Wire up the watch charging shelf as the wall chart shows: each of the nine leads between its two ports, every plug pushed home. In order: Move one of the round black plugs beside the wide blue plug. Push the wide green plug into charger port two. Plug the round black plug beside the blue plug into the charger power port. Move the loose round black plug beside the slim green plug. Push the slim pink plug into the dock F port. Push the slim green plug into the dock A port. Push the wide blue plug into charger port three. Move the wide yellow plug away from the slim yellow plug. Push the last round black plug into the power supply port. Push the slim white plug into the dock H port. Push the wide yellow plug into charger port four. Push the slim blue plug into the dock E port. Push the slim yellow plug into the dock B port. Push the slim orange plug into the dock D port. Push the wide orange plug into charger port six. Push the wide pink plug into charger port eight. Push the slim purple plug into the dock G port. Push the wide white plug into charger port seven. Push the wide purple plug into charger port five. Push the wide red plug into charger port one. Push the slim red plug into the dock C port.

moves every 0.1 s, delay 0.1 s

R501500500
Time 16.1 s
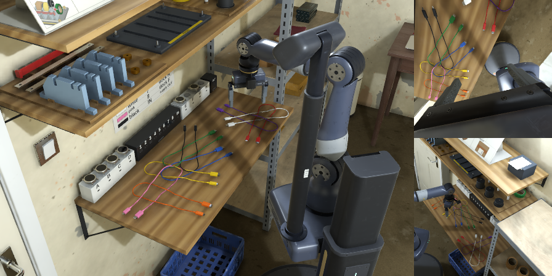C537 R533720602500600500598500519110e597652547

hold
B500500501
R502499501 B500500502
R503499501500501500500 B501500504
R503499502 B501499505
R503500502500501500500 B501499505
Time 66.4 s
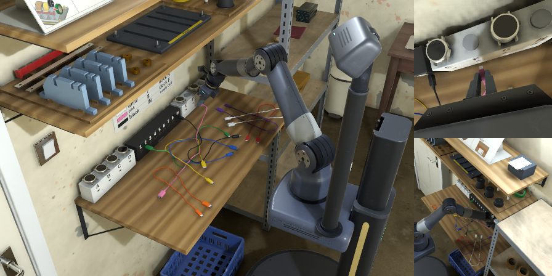C537 R488775687461590522550501587012e553680613

R498499501
R499499501
hold
hold
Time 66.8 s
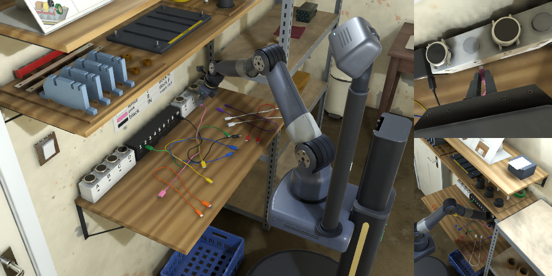C537 R487775688461589522550500587012e552681614

hold
hold
R500499499
R500500498
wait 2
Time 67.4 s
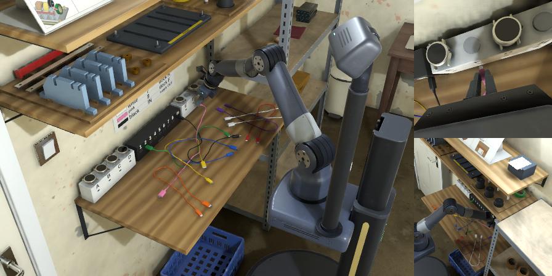C537 R487775688461589522550500587012e552681614

hold
R499499499501500500500
R498499499
R498499500501500501500
R498500501
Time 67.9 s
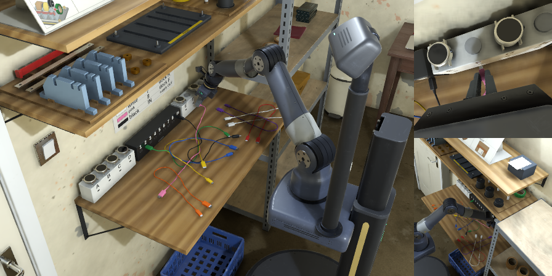C537 R486775688461589523550500587012e552681614

R497500501
R495499502
R495499503
R493499505
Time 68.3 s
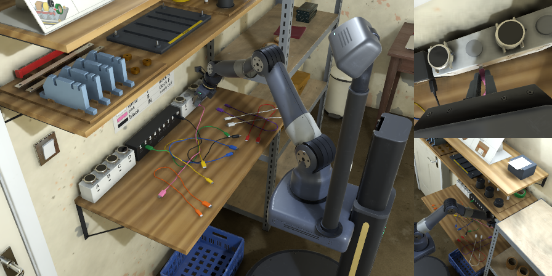C537 R485776688461589522550500587012e551682614

R490499506
R488499507
R488499508
R489499507
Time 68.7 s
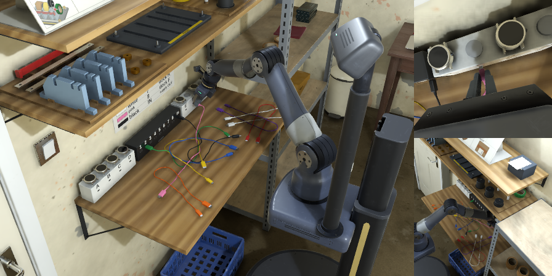C537 R485775688463591521549500587012e550683615

R493499505
R497499502
R498499502
hold
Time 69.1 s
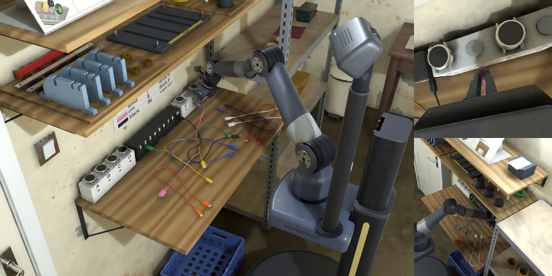C537 R485776688461590522550500587012e550682615

R497499502
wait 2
R499499501
R501499500
R503499498
R505499497
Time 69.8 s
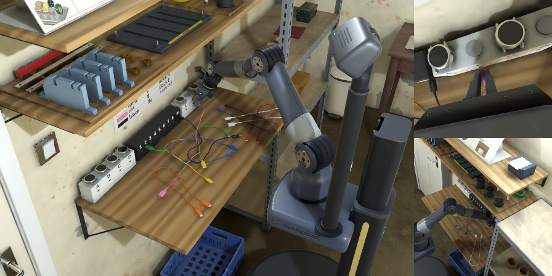C537 R485776688461589523550500587012e551682614

R505498498500500499500
R503498500499500498500
R500499501499501498500
R498500501
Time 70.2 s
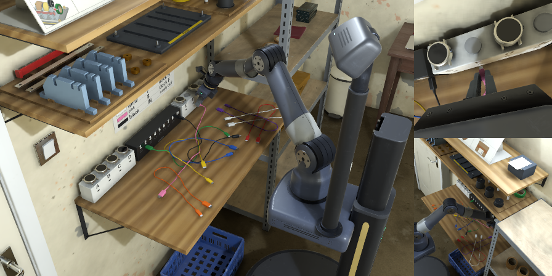C537 R487775688462589523550499587012e552681614

R496499502
R495499503
R495500503
R493500504
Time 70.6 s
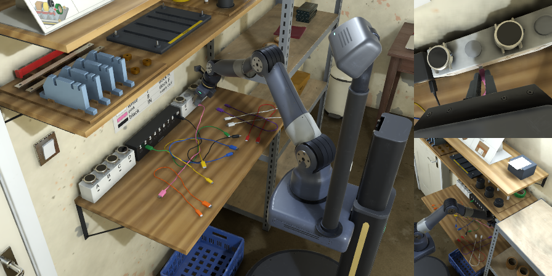C537 R485775689463590522551499586012e550682614

R491500505
R490500505
R493500504
R494500504
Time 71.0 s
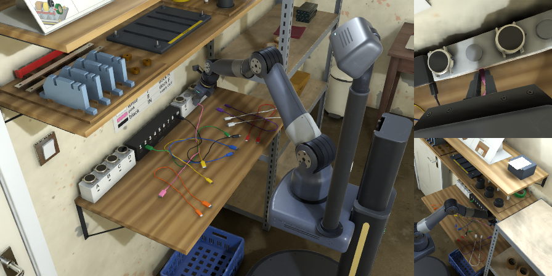C537 R484775690464591522551500586012e549684615

R498500501
R502500499
R503500498
hold
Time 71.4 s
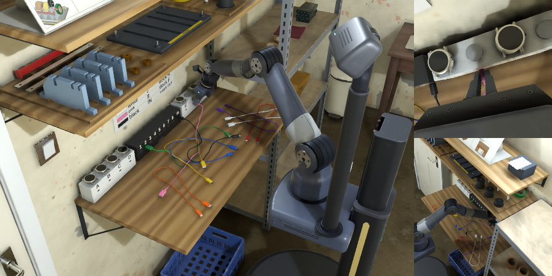C537 R484775690463590523551499586012e550683615

hold
hold
R502500498500499499510
R502500498500499499507
